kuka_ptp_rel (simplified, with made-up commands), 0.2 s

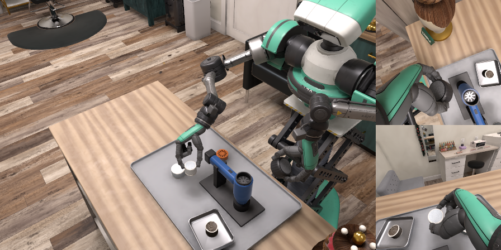R joints 69 36 -63 100 -149 66 -74, 635 -50 149, 34 58 -74, 86 -51 0, 22, tips 15 21 124, 14 70 125, 7 44 64, -10 41 57, -22 41 52. L joints 138 59 -117 116 104 -84 156, 466 188 227, 28 -58 -76, 8 -78 63, 52, tips 16 -13 124, 24 -79 125, 6 -81 125, -10 -43 56, -22 -42 51. Torso joints 253. Base. Camera 1016 555 957, -40 -63 -66, -81 58 -6

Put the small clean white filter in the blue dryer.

R: PTP_REL {A1 2.33, A2 -2.03, A3 0.14, A4 2.25, A5 3.13, A6 1.95, A7 -2.19}
R: GRIP(6.9)
R: SET_middle({middle_x 0.0, middle_y 1.0, middle_z -1.5})
R: SET_ring({ring_x -0.9, ring_y 0.8, ring_z -0.7})
R: SET_little({little_x -0.5, little_y 1.2, little_z -1.2})
L: GRIP(37.0)
L: SET_thumb({thumb_x 1.3, thumb_y -0.2, thumb_z -0.1})
L: SET_middle({middle_x -0.9, middle_y -0.2, middle_z 0.7})
